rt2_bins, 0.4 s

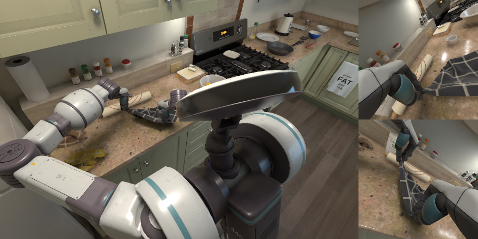R 597 -144 1014, 1 -2 -100, 99 -12 1, 0, tips 20 47 154, 30 62 155, 4 59 154. L 791 13 1041, 3 -1 -100, -81 58 -3, 0, tips 20 -47 153, 30 -65 155, 3 -60 154. Base. Camera -66 287 1796, 55 -45 -71, -60 -80 4

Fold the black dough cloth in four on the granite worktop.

0 129 120 165 129 121 162 255 128 128 128 128 128 128 128 128 128 101 145 162 125 123 152 255 128 128 128 128 128 128 128 128 128 128 128 128
